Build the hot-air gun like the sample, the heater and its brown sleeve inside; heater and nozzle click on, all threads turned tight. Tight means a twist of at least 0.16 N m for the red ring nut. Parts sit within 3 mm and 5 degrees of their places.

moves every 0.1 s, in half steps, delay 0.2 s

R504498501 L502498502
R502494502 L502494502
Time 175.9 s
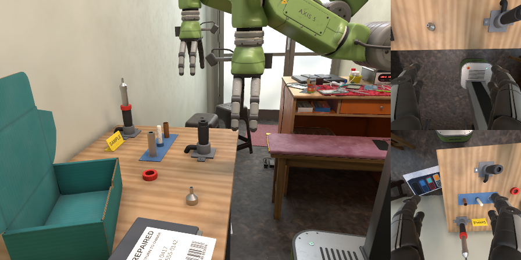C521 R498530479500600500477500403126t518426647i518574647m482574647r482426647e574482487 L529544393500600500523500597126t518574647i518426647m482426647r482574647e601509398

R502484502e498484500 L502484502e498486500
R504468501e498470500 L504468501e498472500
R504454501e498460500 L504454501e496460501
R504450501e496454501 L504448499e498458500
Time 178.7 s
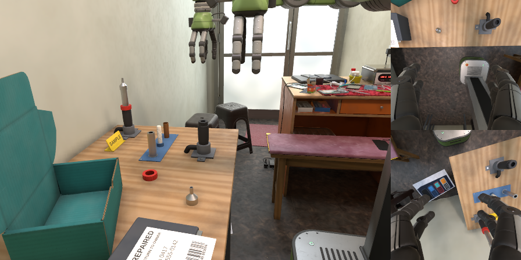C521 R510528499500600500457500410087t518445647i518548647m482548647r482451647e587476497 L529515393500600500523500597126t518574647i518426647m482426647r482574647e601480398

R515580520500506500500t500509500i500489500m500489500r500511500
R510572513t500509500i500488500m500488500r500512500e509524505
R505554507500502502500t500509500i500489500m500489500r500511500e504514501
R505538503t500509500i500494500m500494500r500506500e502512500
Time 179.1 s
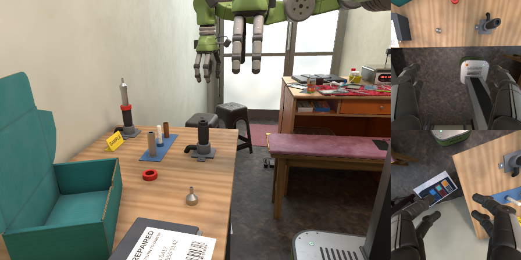C521 R513545503501600500453500412063t518456647i518535647m482535647r482464647e590484498 L529515393500600500523500597126t518574647i518426647m482426647r482574647e601480398

R504520501t500512500i500496500m500496500r500504500e500508500
Rt500504499i500493498m500493498r500507498e498502500
Rt500517496i500473491m500473491r500527491
Rt500504500i500500499m500500499r500500499
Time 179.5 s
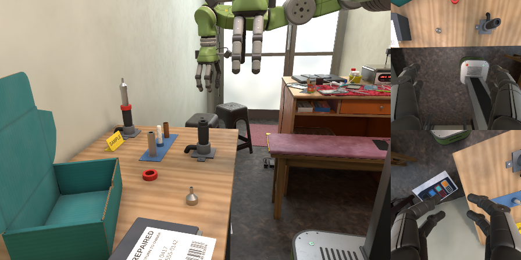C521 R513551504500600500452500412044t518468647i518528647m482528647r482472647e590486499 L529515393500600500523500597126t518574647i518426647m482426647r482574647e601480398

Rt500512498i500490497m500490497r500510497
R502498500t500496502i500514504m500514504r500486504
hold
R504496499
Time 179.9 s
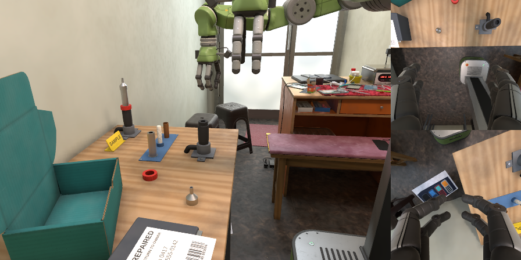C521 R513551503500600500452500412024t518477645i518517644m482517644r482482644e590486498 L529515393500600500523500597126t518574647i518426647m482426647r482574647e601480398

Rt500498500
hold
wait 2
B501502500
B505509500
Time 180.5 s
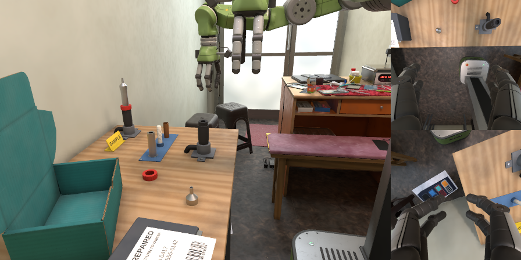C521 R513550503500600500452500412039t518472646i518527647m482527647r482472647e591486498 L529515393500600500523500597126t518574647i518426647m482426647r482574647e601480398

B511519500
B517529500
B522538500
B526546500
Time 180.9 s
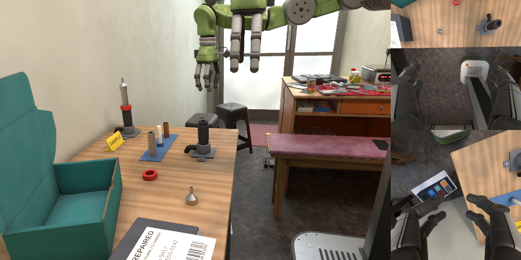C521 R510550500499600499452499412039t518472646i518527647m482527647r482472647e585486492 L526514390499600499523501597126t518574647i518426647m482426647r482574647e595481391

B530551500
B532554500
B532556500
B532557500
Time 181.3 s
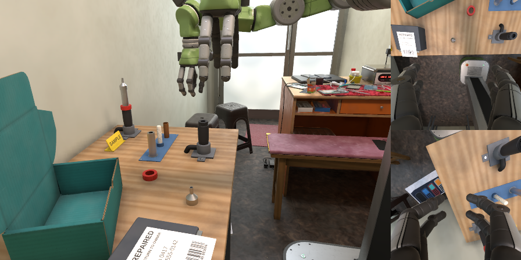C521 R492551482500600500452500412039t518472646i518527647m482527647r482472647e567486474 L508516372500600500523500597126t518574647i518426647m482426647r482574647e578480373

B531555500
B530551501
B527546501
B523540500
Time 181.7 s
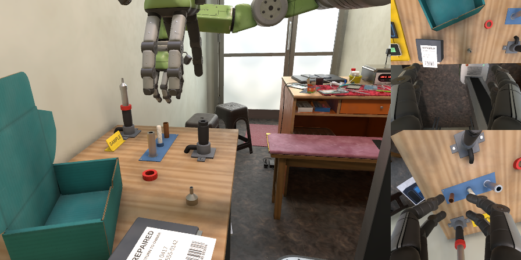C521 R471550459500600500452500412039t518472646i518527647m482527647r482472647e549486454 L487515349500600500523500597126t518574647i518426647m482426647r482574647e559480353

B518532500
B513522500
B507512500
hold
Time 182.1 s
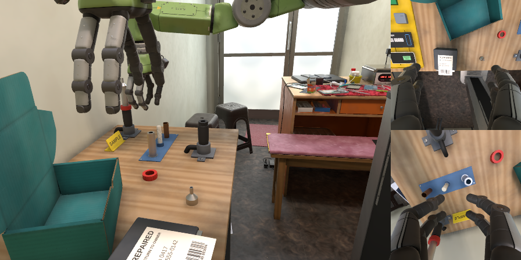C521 R460551447500600500453500412039t518472646i518527647m482527647r482472647e538486442 L475516337500600500523500597126t518574647i518426647m482426647r482574647e548480341

hold
hold
hold
hold
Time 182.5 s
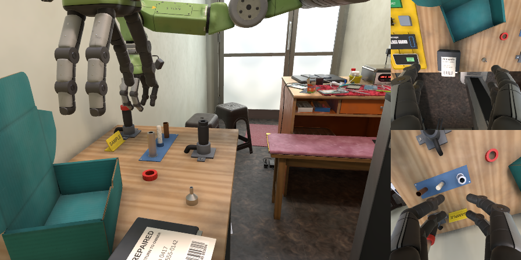C521 R459550446500600500452500412039t518472646i518527647m482527647r482472647e537486441 L475515336500600500523500597126t518574647i518426647m482426647r482574647e547480340

hold
hold
hold
hold
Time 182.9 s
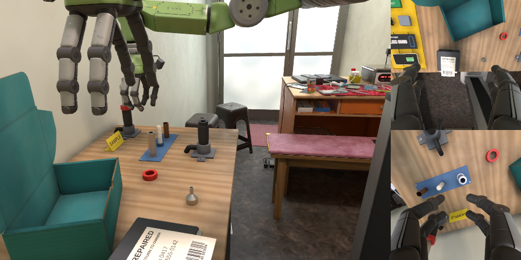C521 R459551446500600500453500412039t518472646i518527647m482527647r482472647e536486441 L474516336500600500523500597126t518574647i518426647m482426647r482574647e547480340

hold
R511506519
R519516533
R525530543
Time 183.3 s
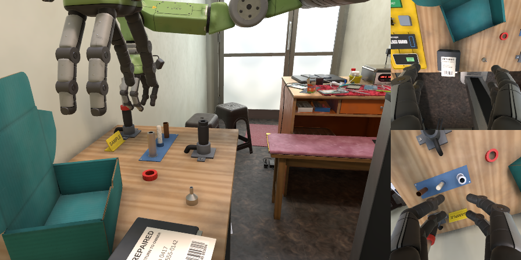C521 R459550446500600500453500412039t518472646i518527647m482527647r482472647e537487442 L475515336500600500523500597126t518574647i518426647m482426647r482574647e547480340

R525542547
R522552539
R516550526
R510542515
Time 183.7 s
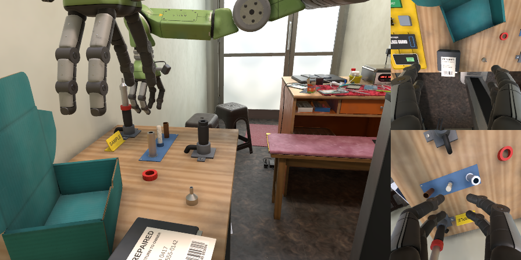C521 R464558456500600500452500412039t518472646i518527647m482527647r482472647e541491445 L475515336500600500523500597126t518574647i518426647m482426647r482574647e547480340

R505532505
R502516500
hold
R502498500
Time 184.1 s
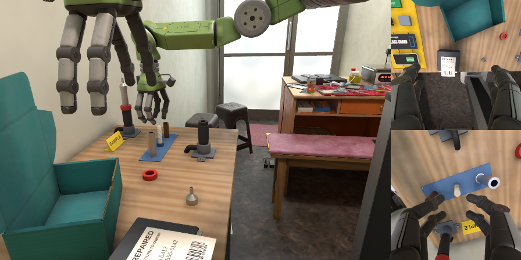C521 R465567458500600500453500412039t518472646i518527647m482527647r482472647e541493446 L475515336500600500523500597126t518574647i518426647m482426647r482574647e547480340

hold
R502502500t500502500i500497500m500497500r500503500
R502516500t500505500i500495500m500495500r500505500
R502530498
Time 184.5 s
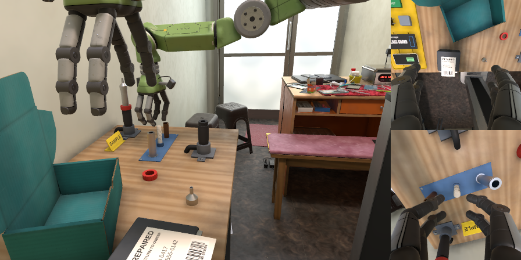C521 R465567458500600500453500412039t518472646i518527647m482527647r482473647e541493446 L475515336500600500523500597126t518574647i518426647m482426647r482574647e547480340

R502534498t500505500i500495500m500495500r500505500
R502528500t500505500i500495500m500495500r500505500
R502518502t500505500i500495500m500495500r500505500
R502506502t500505500i500495500m500495500r500505500
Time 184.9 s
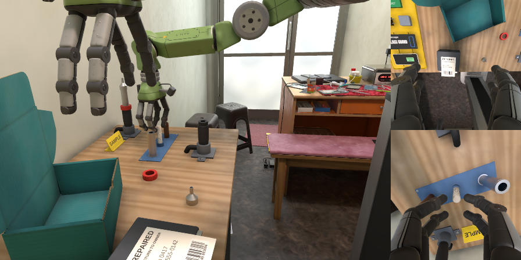C521 R465574458500600500453500412026t518479646i518521647m482521647r482479647e540495446 L474515336500600500523500597126t518574647i518426647m482426647r482574647e547480340

R502500500t500505500i500495500m500495500r500505500
Rt500505500i500495500m500495500r500505500
Rt500505500i500495500m500495500r500505500
Rt500505500i500495500m500495500r500505500
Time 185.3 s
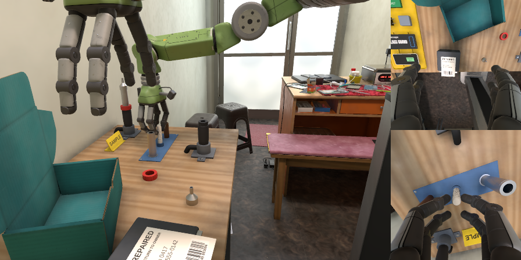C521 R465575458500600500453500412014t518485646i518516647m482515647r482484647e539495446 L475515336500600500523500597126t518574647i518426647m482426647r482574647e547480340

Rt500499500i500500499m500495500r500505500
Rt500499500i500500499m500495500r500505500
Rm500495500r500505500
Rm500495500r500505500
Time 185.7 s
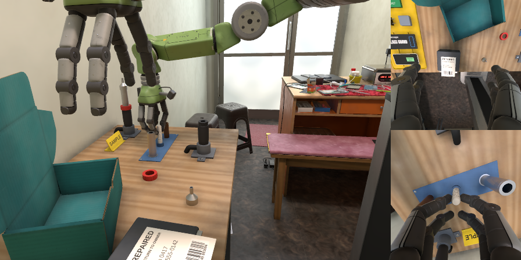C521 R465575458500600500453500412013t518486647i518515647m482510647r482490647e539495446 L475515336500600500523500597126t518574647i518426647m482426647r482574647e547480340

Rt500502499i500499499m500499499r500501499
Rt500511496i500486495m500488494r500512494
Rt500519491i500475488m500476486r500524486
Rt500523489i500468483m500470481r500530481
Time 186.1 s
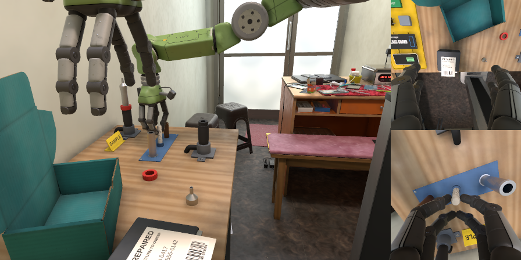C521 R465575458500600500453500412011t518487646i518514646m482506646r482493646e539495446 L475515336500600500523500597126t518574647i518426647m482426647r482574647e547480340

hold
Rt500521489m500472482r500528482
hold
R502494500
R504472499
R506446499
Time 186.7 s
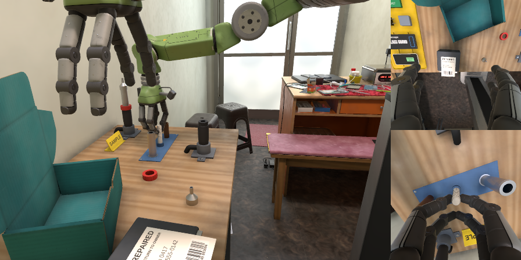C521 R465575458500600500453500412008t518489646i518513646m482505645r482495645e540495446 L475515336500600500523500597126t518574647i518426647m482426647r482574647e547480340

R519422495
R536408486498500500500
R559414479496500501500
R575424472494500501500
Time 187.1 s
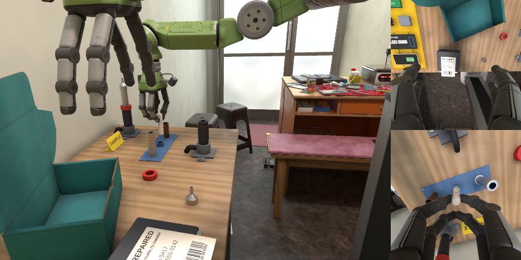C521 R469560457499600499453499412008t518489646i518513646m482505645r482495645e546494445 L474515336500600500523500597126t518574647i518426647m482426647r482574647e547480340

R586438469494500501500
R592450466494500501500
R590466466492500501500
R581480472492500501500
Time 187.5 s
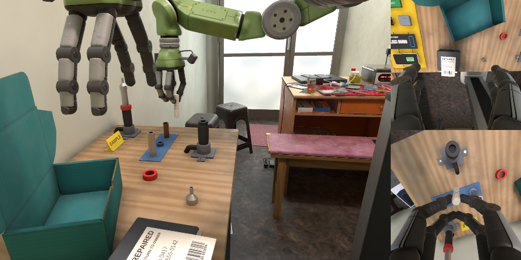C521 R486546450496600495452494412008t518489646i518513646m482505645r482495645e564495442 L475515336500600500523500597126t518574647i518426647m482426647r482574647e547480340

R561500479e561498491
R540514486498500500500e542500494
R521512493e520502497
R508506497498500498500e504502499
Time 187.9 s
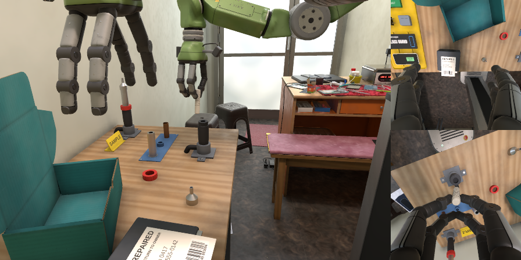C521 R499545445494600492452490413008t518489646i518513646m482505645r482495645e578496439 L475515336500600500523500597126t518574647i518426647m482426647r482574647e546480340

hold
hold
hold
hold
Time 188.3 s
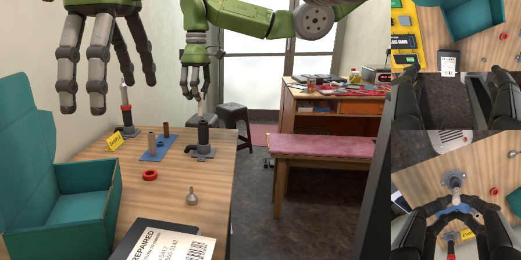C521 R500545445495599491452490413008t518489646i518513646m482505645r482495645e578496439 L474515336500600500523500597126t518574647i518426647m482426647r482574647e546480340

R506500499
R506504497502498500500
R507506495502498498500
R507508493502500498500
R507508493
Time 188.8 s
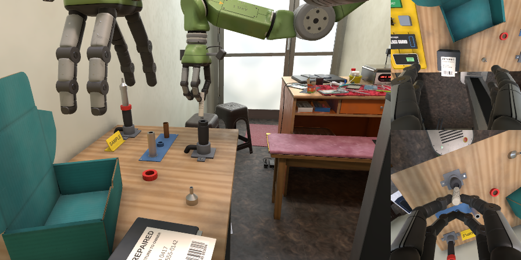C521 R501546444496600492453491412008t518489646i518513646m482505645r482495645e579496439 L475515336500600500523500597126t518574647i518426647m482426647r482574647e546480340

R507506495
R508506499496500503500
R507506505491500505500
R505506509489500506500
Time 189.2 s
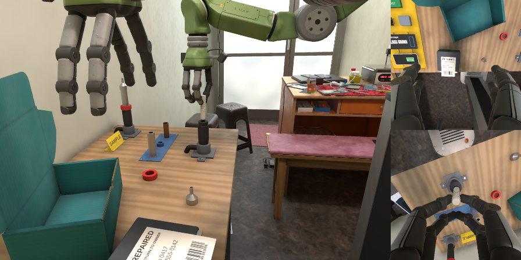C521 R502548443496600492453491412008t518489646i518513646m482505645r482495645e580497439 L475515336500600500523500597126t518574647i518426647m482426647r482574647e546480340

R505504505492500503500
R502502502
R502502502
R505502503
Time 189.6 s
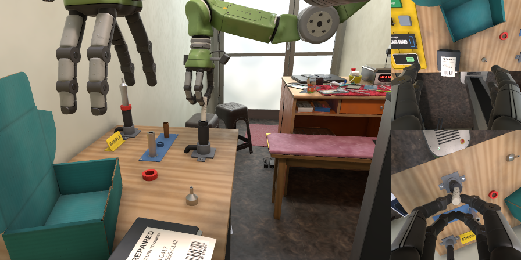C521 R502549444493599486453484413008t518489646i518513646m482505645r482495645e582498439 L475515336500600500523500597126t518574647i518426647m482426647r482574647e546480340

hold
R502500500502500500500
R499500496510500497500
R497500490515500492500
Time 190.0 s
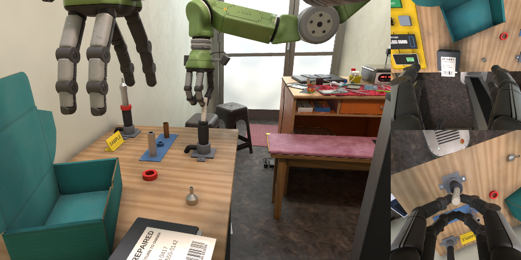C521 R503550444493599486453485413008t518489646i518513646m482505645r482495645e582498439 L475515336500600500523500597126t518574647i518426647m482426647r482574647e546480340

R496500488517500491500
R496502488517500491500
R497504490515500492500
R497506494
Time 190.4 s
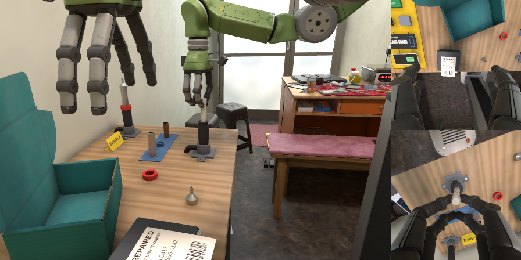C521 R502550443499600497452496412008t518489646i518513646m482505645r482495645e578497438 L475515336500600500523500597126t518574647i518426647m482426647r482574647e546480340

R502506498
hold
hold
R502500500
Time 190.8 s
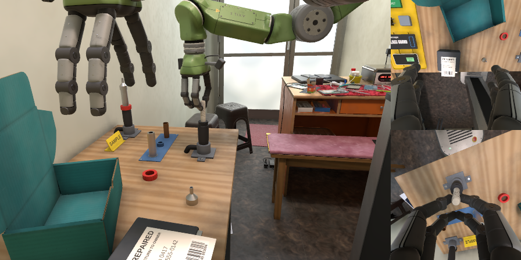C521 R501551442502600502452502412008t518489646i518513646m482505645r482495645e577497438 L475515336500600500523500597126t518574647i518426647m482426647r482574647e547480340

hold
R502500500500498500500t500514494i500479491m500481490r500519490
R502498500500496500500t500503499i500495498m500495498r500505498
R502498500500496500500t500499500i500501500m500501500r500499500
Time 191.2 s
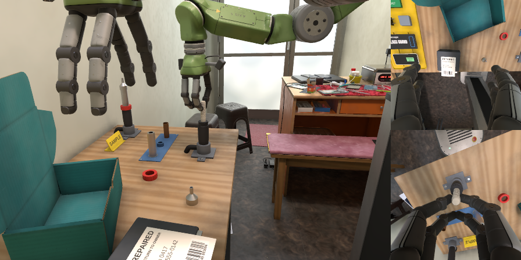C521 R501552442502600502453502412009t518489646i518513646m482505645r482495645e577497438 L475515336500600500523500597126t518574647i518426647m482426647r482574647e546480340

Rt500499500i500501500m500501500r500499500
R502498500500498500500t500498499i500501499m500501499r500499499
Rt500498499i500502499m500502499r500498499
R504504499t500493500i500507500m500509500r500491500
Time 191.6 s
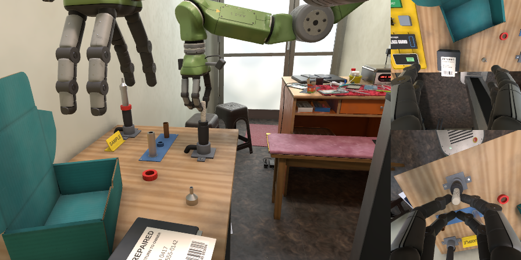C521 R501551442502600502455502411013t518486646i518516646m482507646r482493646e577497438 L475515336500600500523500597126t518574647i518426647m482426647r482574647e547480340

R510524497498502502500t500488501i500513501m500517501r500484501
R517546493498504502500t500484501i500517501m500521501r500479501
R519564493498504502500t500489500i500511501r500484501
R515572494498502502500i500505500m500510500
